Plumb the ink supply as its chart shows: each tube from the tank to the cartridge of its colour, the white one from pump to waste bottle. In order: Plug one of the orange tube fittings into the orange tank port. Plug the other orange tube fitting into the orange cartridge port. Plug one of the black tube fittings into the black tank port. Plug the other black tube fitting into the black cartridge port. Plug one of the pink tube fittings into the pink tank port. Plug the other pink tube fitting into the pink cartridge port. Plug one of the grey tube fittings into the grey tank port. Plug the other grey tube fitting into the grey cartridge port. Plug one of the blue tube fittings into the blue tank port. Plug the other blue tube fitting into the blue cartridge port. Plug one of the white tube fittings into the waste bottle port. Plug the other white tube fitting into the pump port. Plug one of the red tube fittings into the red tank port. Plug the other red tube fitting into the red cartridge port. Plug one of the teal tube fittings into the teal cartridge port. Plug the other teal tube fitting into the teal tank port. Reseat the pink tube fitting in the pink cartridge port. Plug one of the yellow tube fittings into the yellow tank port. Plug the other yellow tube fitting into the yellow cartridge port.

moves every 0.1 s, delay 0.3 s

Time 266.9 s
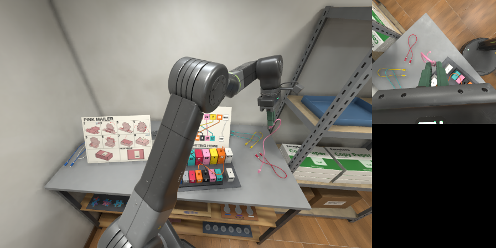C539 R590597368525594478433500426010e504532322 E462539

R498505501
R496513503
R492525508499500500500
R487535512498500501500
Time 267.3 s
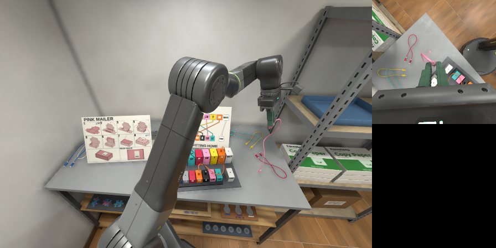C539 R590597368525594478433500426010e504532322 E462539

R476543517496499501500
R465545520495498501500
R455541521495499500500
R450537521496499498500
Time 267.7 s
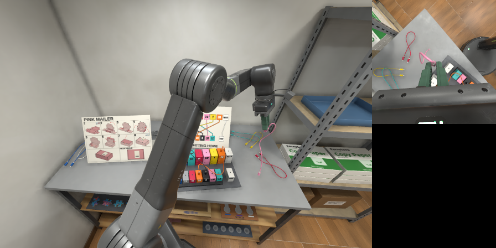C539 R587607371525594476433499426010e505534325 E462539

R448535522496499497500
R448534522497499496500
R448534522498499496500
R448534521499498495500
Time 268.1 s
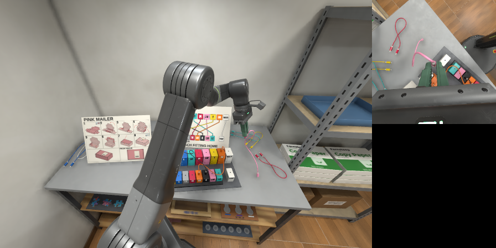C539 R567627381526591469435493424010e496538336 E462539

R448534521500498495500
R448534521501498495500
R451538520500497496500
R458540517499497496500
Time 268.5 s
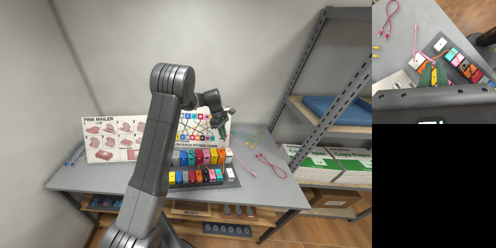C539 R549640390532589467436495424010e488541343 E462539

R477540507499500497500
R496535496498503499500
R509522490
R511509490499501500500
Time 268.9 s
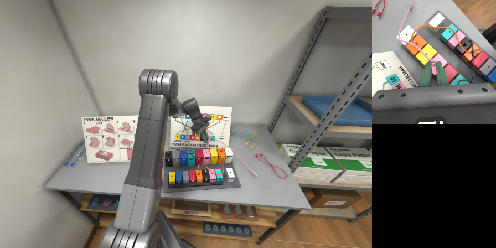C539 R529657399540586467438499421010e478548353 E462539

R506501493500501500500
hold
R500499498
hold
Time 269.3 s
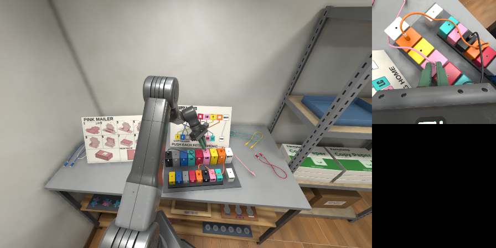C539 R529667397540584464436497423010e479554357 E462539

hold
R500499499
hold
hold
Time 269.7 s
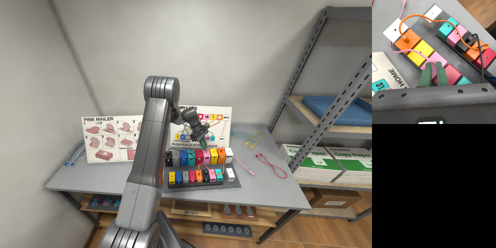C539 R530667396540584464436497423010e480554357 E462539

hold
R500500499500500499500
R500502499499500498500
R500505499
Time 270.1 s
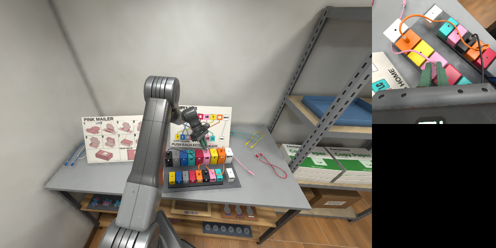C539 R530667396540584464436497423010e480554357 E462539

R500507499
R500508499
R500510499
R500511499
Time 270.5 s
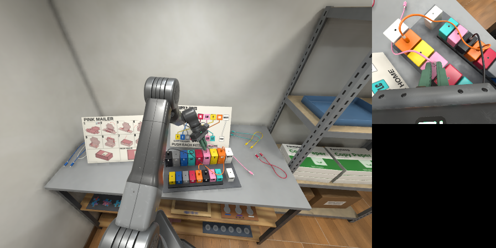C539 R530669396541583463436498424010e479555358 E462539

R500510499
hold
hold
R500502499
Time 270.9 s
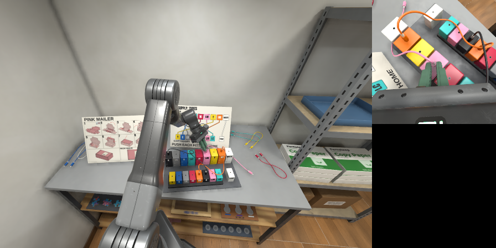C539 R530671397542583463436498424010e480557360 E462539

R500498499
hold
R500497499
hold
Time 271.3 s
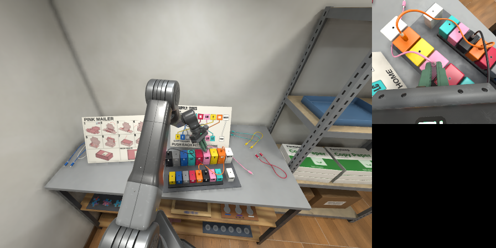C539 R530671397541583463436498424010e480557360 E462539

hold
R500497499500500500511
hold
hold
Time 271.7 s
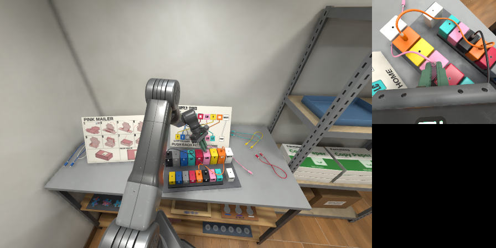C539 R530671396541584463436497424010e480557359 E462539

hold
hold
hold
R498497499
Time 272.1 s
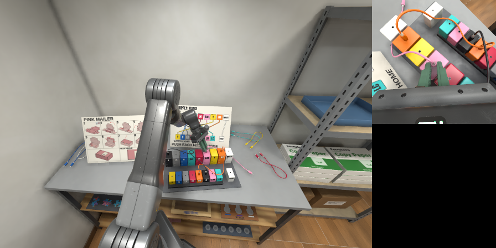C539 R530671396540584463436497424021e480556359 E462539

R496492501
R495481503501498500507
R495467505501494502500
R499453503501488505500
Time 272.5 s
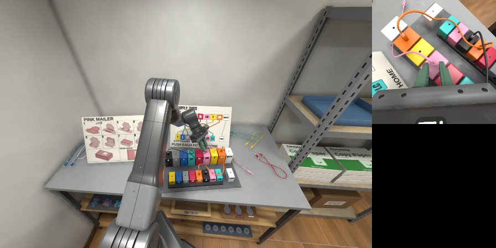C539 R530670397541583463436497424021e480556359 E462539

R505442500500481507500
R511437497499475509500
R516436495497470509500
R524440492496468509500
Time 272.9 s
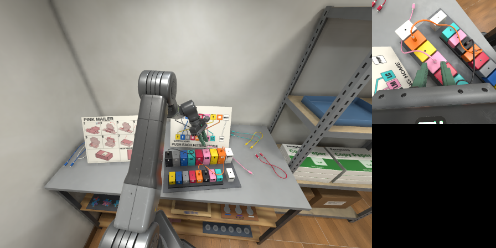C539 R529654399541586469446496416028e478548353 E462539

R535447488494467508500
R547459485492465507500
R556473482489464507500
R560486481487464506500
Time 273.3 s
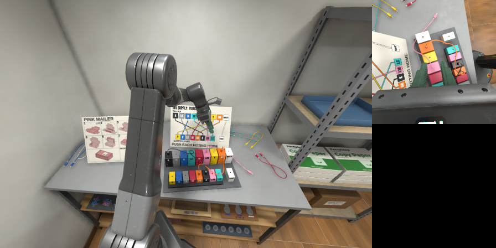C539 R537628397539590484488487401028e479532336 E462539

R562498481485463506500
R560511481484461507500
R556524482483459509500
R547538485482458510500
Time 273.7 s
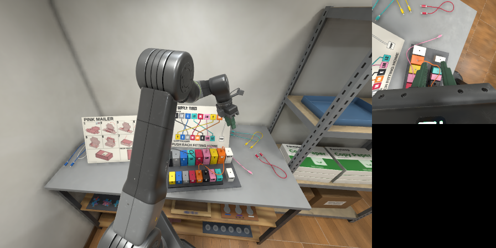C539 R561619389537592489541473413028e487529327 E462539

R536551488481457511500
R525559492482457513500
R517563494483458514500
R512565496485461514500
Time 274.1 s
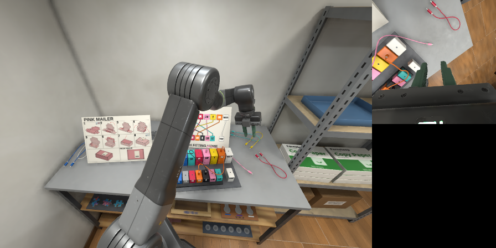C539 R585634382529594485589467468028e506541333 E462539

R510565496488465513500
R509560496491471512500
R507551496493478509500
R505538496496486506500
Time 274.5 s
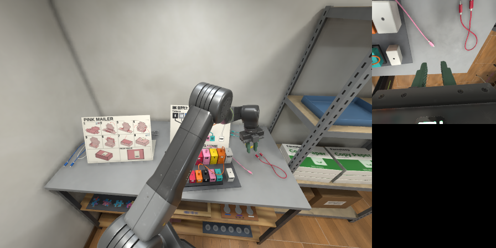C539 R591662379519596478595487528028e519559342 E462539

R502525497498493503500
R501513498
hold
hold
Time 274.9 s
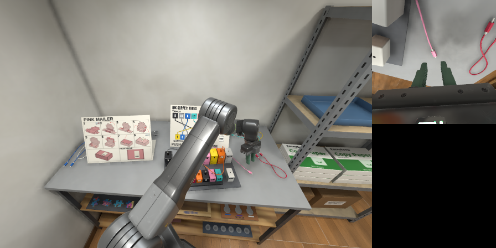C539 R594679378515596475587500549028e524570346 E462539

hold
R499503498
R500509497499500500500
R501517495
R502523494499500499500
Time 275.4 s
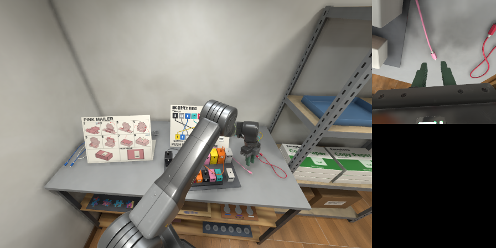C539 R594681378515596475587500550028e525572347 E462539

R503527492498500498500
R503527493
R502520495
R501511496
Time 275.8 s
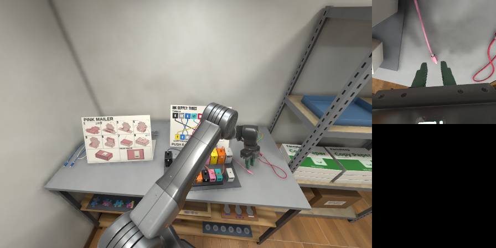C539 R595689376515595473587500550028e527578348 E462539

R500505498
hold
hold
R499499500500501500472
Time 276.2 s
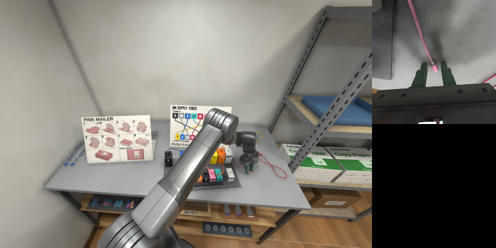C539 R596697374516595472587500550028e529582349 E462539

hold
R499499499500500500500
hold
hold
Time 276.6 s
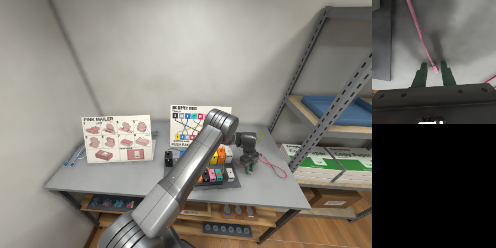C539 R596697374516595472587500549028e529582349 E462539

hold
hold
hold
R499493500
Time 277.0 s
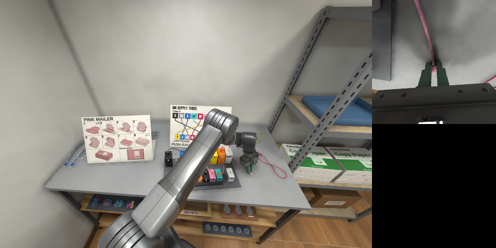C539 R596697374516595472587500549010e529582349 E462539

R499485500
R498472499503500501500
R496461498506500503500
R494447498511499506500
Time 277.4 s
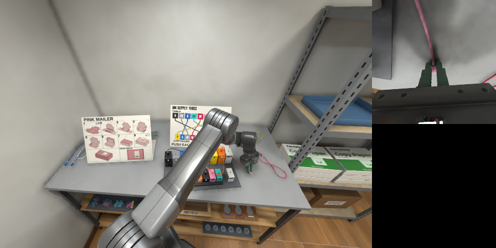C539 R596695374516595472587500549010e529582349 E462539

R492439497515498509500
R490434497520496511500
R487434496523495512500
R479436494525494513500
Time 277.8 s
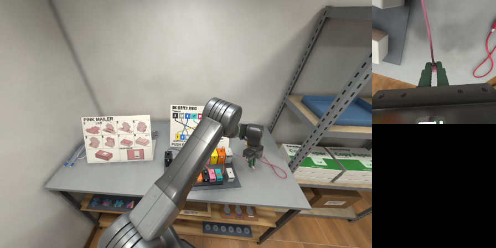C539 R594674373509599486586499551010e525562339 E462539

R469442492527493513500
R455454489528492514500
R444467486528492515500
R437482484527494515500
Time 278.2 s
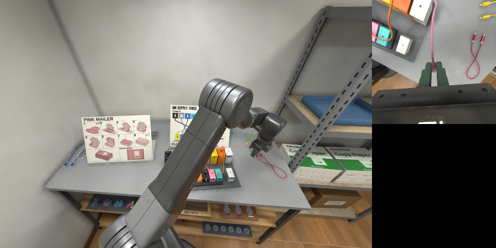C539 R587650372495598517583495556010e522546326 E462539

R435493483526497516500
R435505484525500516500
R439516485523504517500
R450533487519509517500
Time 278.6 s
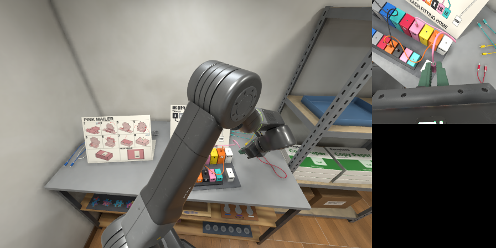C539 R564639366474581553579487560010e514531309 E462539

R463547490515512517500
R479557495511513515500
R490560500508513513500
R495555505506510509500
